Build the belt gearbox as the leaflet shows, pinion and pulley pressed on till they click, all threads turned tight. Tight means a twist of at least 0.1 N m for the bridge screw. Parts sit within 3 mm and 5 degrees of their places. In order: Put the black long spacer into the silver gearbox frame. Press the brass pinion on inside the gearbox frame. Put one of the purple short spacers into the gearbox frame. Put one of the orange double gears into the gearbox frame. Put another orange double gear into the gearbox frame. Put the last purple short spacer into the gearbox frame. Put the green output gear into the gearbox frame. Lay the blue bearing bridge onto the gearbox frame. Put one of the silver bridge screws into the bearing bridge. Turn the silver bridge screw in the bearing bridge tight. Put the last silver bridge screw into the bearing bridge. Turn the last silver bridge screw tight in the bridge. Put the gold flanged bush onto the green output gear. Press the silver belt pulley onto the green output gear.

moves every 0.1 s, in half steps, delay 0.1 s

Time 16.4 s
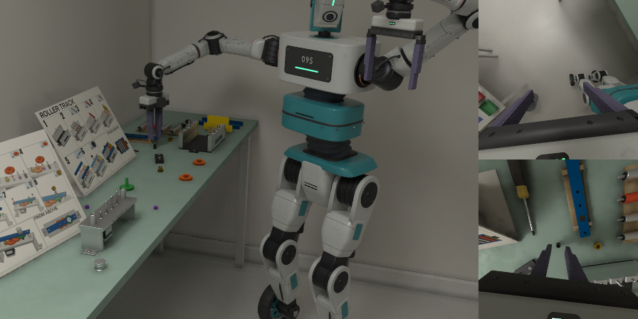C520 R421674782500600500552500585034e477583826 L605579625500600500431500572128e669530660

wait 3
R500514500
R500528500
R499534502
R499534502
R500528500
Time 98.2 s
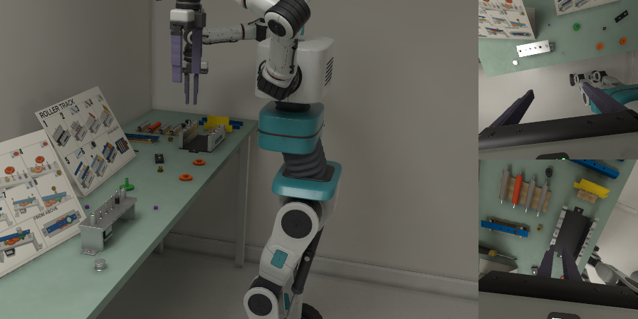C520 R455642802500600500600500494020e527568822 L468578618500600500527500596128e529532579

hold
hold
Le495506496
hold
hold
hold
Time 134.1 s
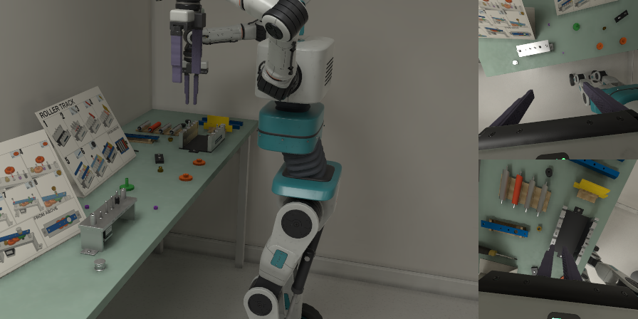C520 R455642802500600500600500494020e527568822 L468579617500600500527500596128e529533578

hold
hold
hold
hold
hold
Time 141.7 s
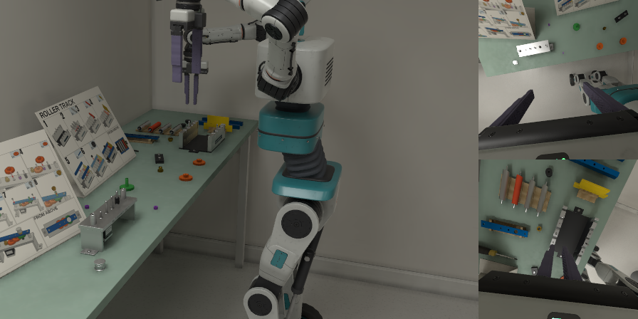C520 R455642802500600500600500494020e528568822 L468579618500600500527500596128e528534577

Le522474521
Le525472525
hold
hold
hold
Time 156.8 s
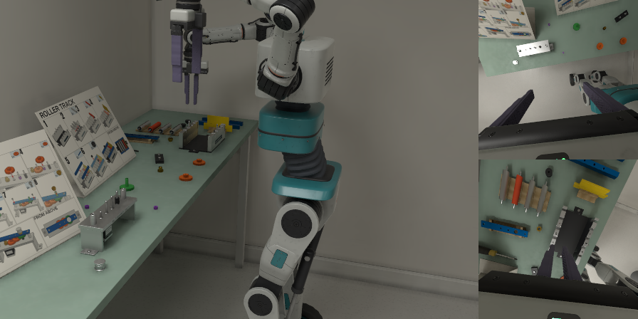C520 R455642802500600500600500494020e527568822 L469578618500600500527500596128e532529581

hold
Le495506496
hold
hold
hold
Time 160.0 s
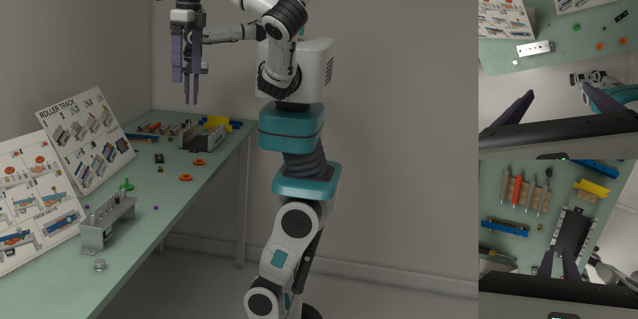C520 R455642802500600500600500494020e527568822 L469579618500600500527500596128e528534577

Le516482515
Le525472525
Le522476521
hold
hold
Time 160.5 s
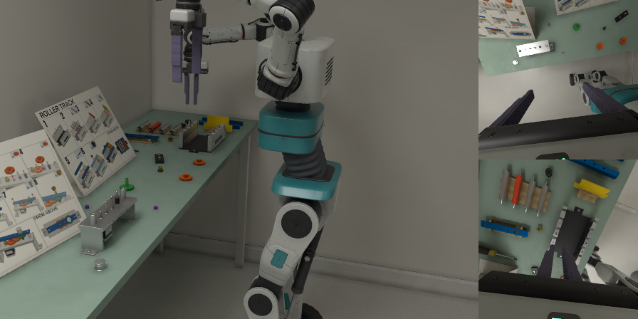C520 R455642802500600500600500494020e527568822 L469578618500600500527500596128e532529581

hold
hold
hold
Le492508493
hold
hold
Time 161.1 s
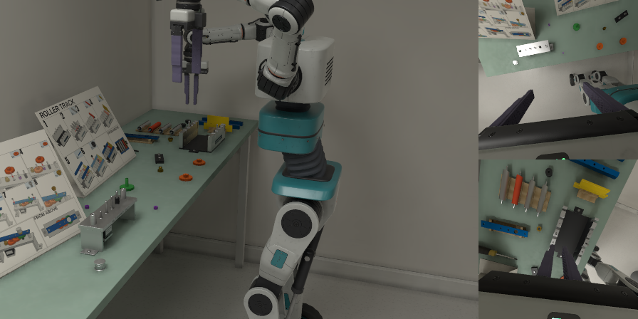C520 R455642802500600500600500494020e527568822 L468579618500600500527500596128e531530581

hold
hold
hold
Le494508493
hold
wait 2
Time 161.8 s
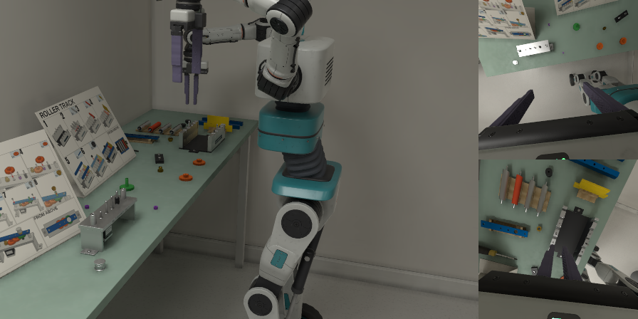C520 R455642802500600500600500494020e527568822 L469579618500600500527500596128e530531580

hold
Le495506496
hold
Le494506493
hold
hold
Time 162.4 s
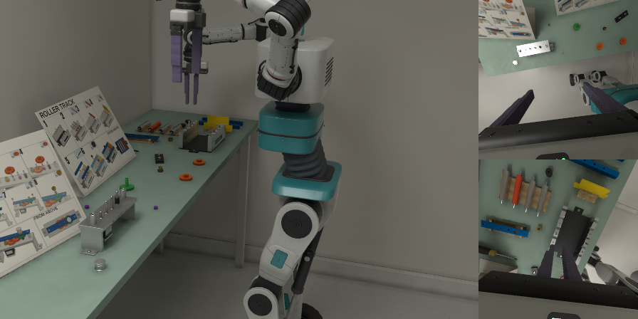C520 R455642802500600500600500494020e527568822 L468578618500600500527500596128e529532579

hold
hold
hold
Le493508495
hold
hold
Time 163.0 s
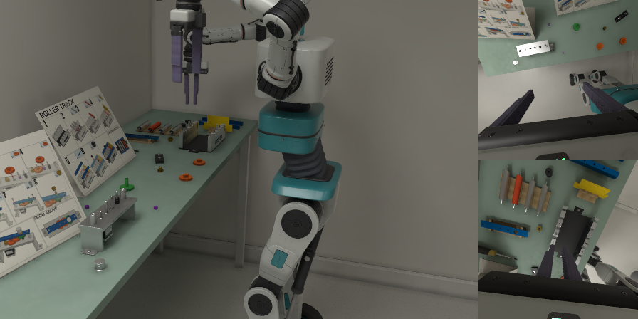C520 R455643802500600500600500494020e527568822 L469579618500600500527500596128e529533578

hold
hold
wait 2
Le493506495
hold
hold
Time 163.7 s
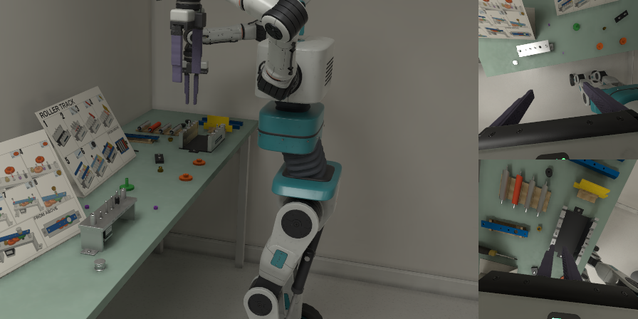C520 R455642802500600500600500494020e528568822 L468578618500600500527500596128e528534577

hold
hold
Le505494504
Le518480515
Le525472525
Le522476521
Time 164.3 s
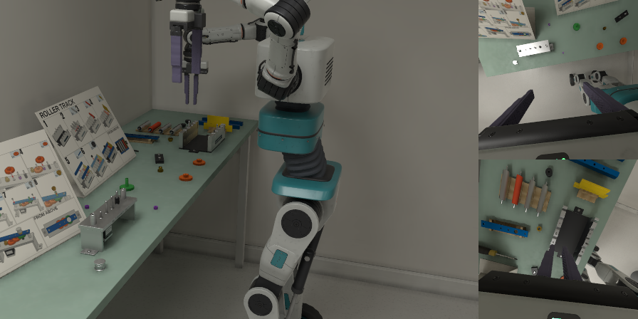C520 R455642802500600500600500494020e527568822 L468579617500600500527500596128e529532579

hold
hold
hold
hold
hold
Le494508493
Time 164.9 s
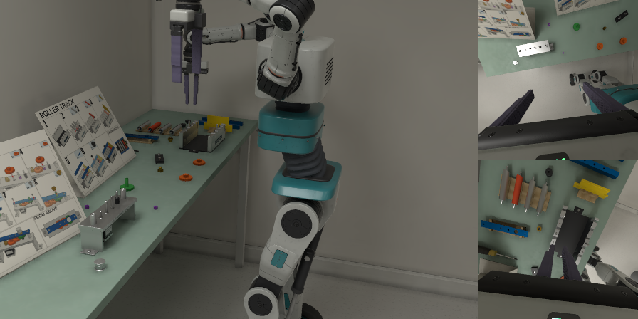C520 R455642802500600500600500494020e527568822 L468579618500600500527500596128e532529581

hold
hold
hold
hold
hold
Le492508493
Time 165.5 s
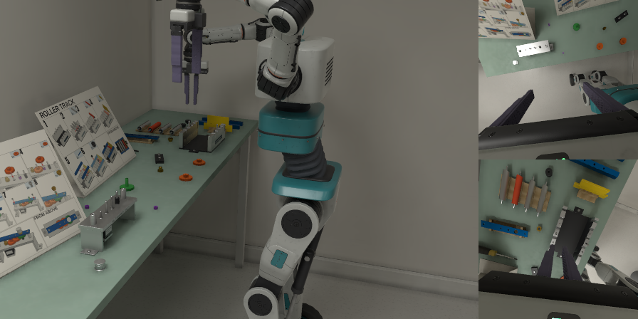C520 R455642802500600500600500494020e528568822 L468579618500600500527500596128e531530581

hold
hold
hold
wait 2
Le492508493
hold
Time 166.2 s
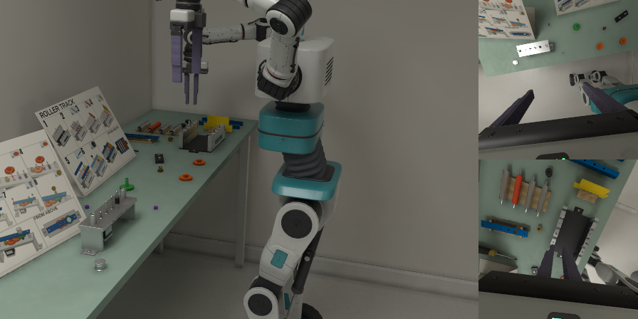C520 R455642802500600500600500494020e527568822 L469579618500600500527500596128e530531580

hold
hold
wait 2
Le493508495
hold
hold
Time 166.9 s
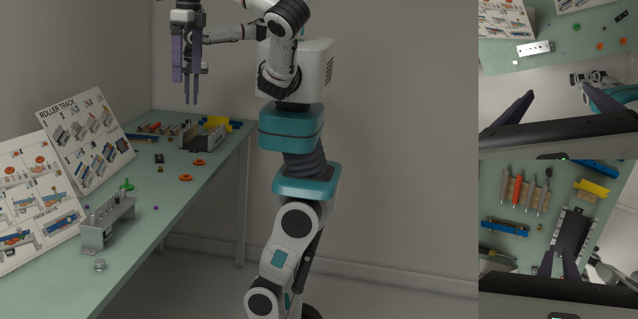C520 R455643802500600500600500494020e527568822 L469579618500600500527500596128e529533578

hold
hold
hold
Le495506496
hold
hold
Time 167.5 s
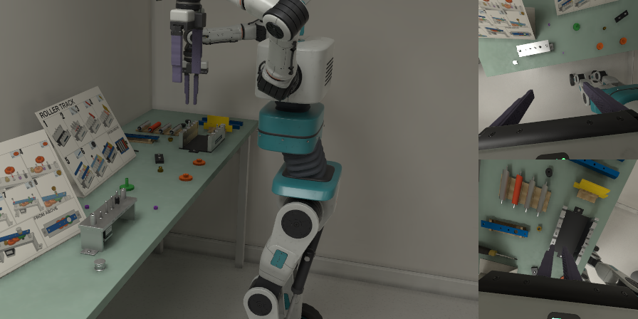C520 R455642802500600500600500494020e528568822 L469579618500600500527500596128e528534578

hold
hold
Le513484511
Le525470525
Le523474524
hold
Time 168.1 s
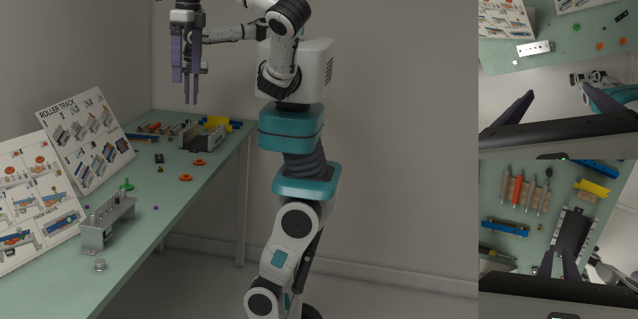C520 R455642802500600500600500494020e527568822 L468579617500600500527500596128e531531580

hold
hold
hold
hold
Le494506493
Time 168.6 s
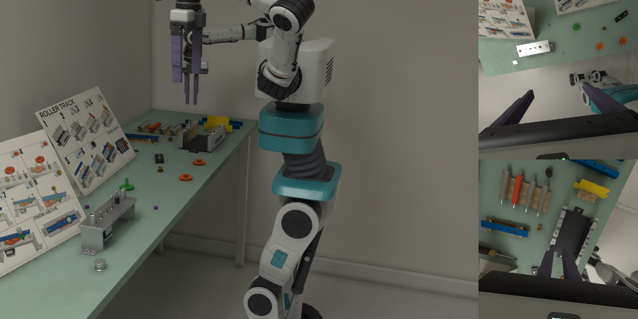C520 R455642802500600500600500494020e527568822 L469579618500600500527500596128e532529581

hold
hold
hold
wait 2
Le492508493
hold
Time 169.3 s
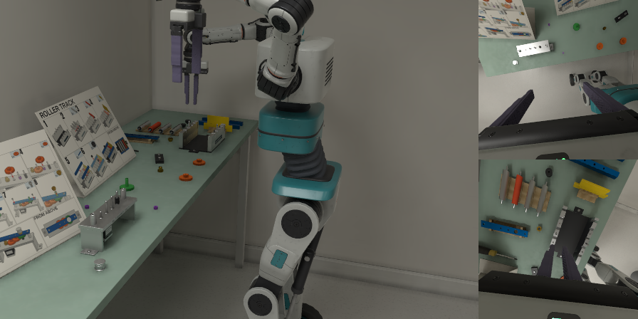C520 R455642802500600500600500494020e527568822 L468579618500600500527500596128e531530581

hold
hold
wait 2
Le492508493
hold
hold
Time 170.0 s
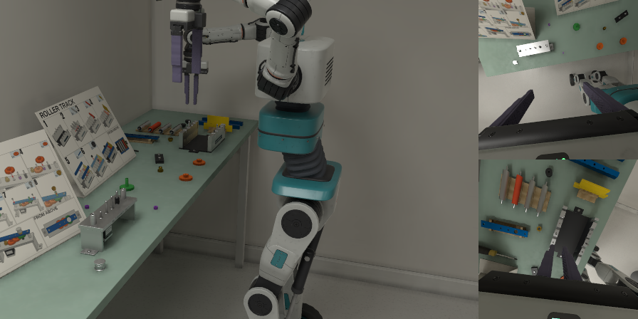C520 R455642802500600500600500494020e527568822 L468578618500600500527500596128e530532579

hold
hold
hold
Le493508495
hold
hold
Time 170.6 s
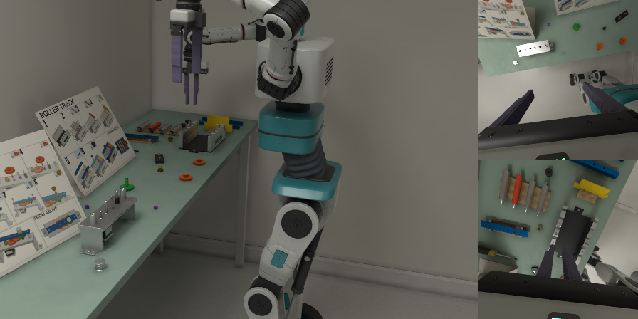C520 R455643802500600500600500494020e527568822 L469579618500600500527500596128e529533578

hold
hold
hold
Le495506496
hold
hold
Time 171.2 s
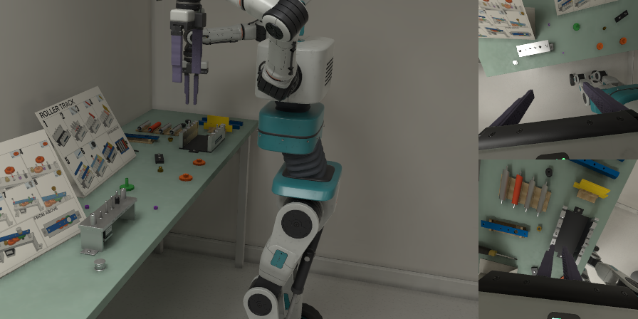C520 R455642802500600500600500494020e528568822 L469579618500600500527500596128e528534578

hold
hold
Le511486511
Le524472522
Le524472522
hold
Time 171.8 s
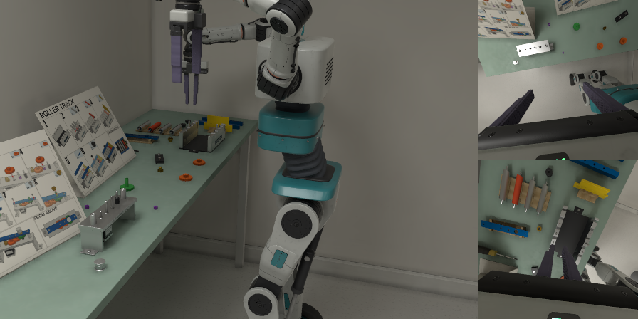C520 R455642802500600500600500494020e527568822 L468579618500600500527500596128e530531580

hold
hold
hold
hold
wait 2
Le494508493
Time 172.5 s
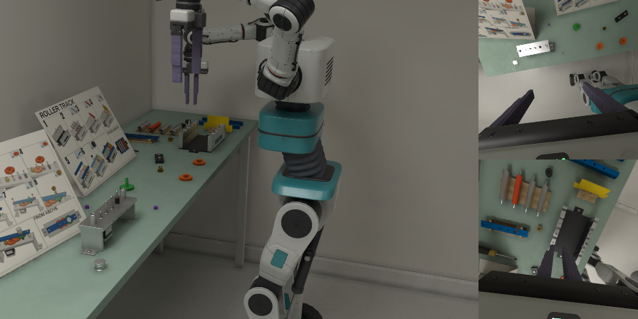C520 R455642802500600500600500494020e527568822 L468579618500600500527500596128e532529581

hold
hold
hold
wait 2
Le495506496
hold
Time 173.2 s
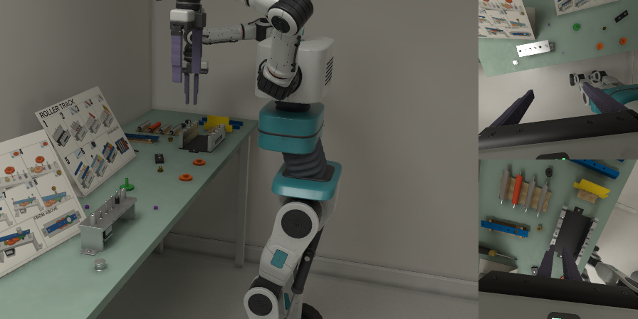C520 R455642802500600500600500494020e527568822 L468579618500600500527500596128e531530580

hold
hold
hold
Le492508493
hold
hold
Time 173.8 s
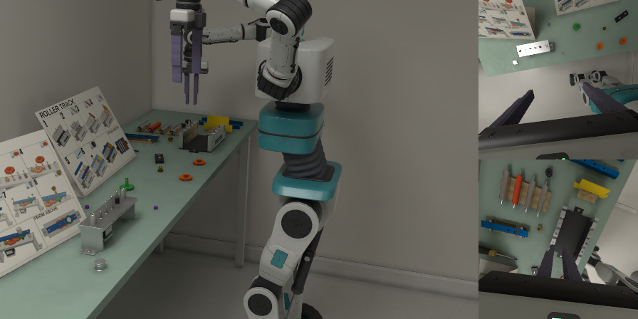C520 R455642802500600500600500494020e528568822 L469578618500600500527500596128e530532579

hold
hold
Le495506496
hold
hold
Le495504496
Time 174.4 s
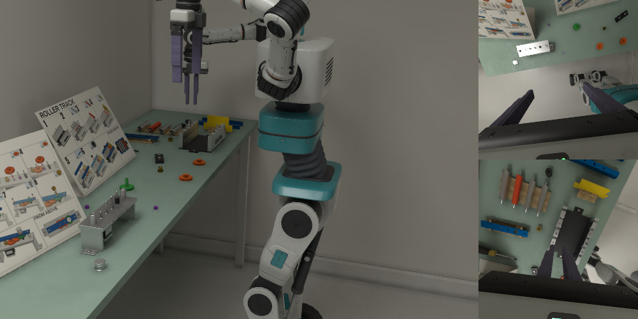C520 R455643802500600500600500494020e528568822 L468579617500600500527500596128e529533578

hold
hold
hold
hold
Le495506496
hold
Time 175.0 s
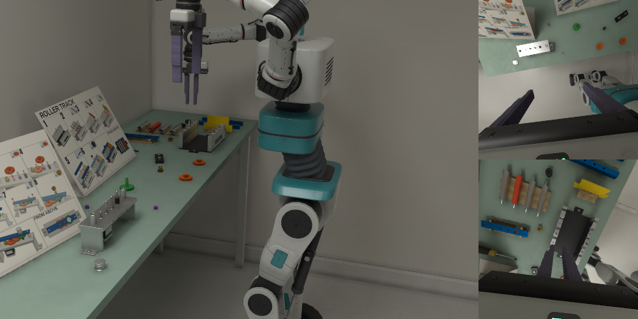C520 R455642802500600500600500494020e527568822 L469579618500600500527500596128e528534578

hold
hold
hold
Le506492507
Le517478517
Le525472525
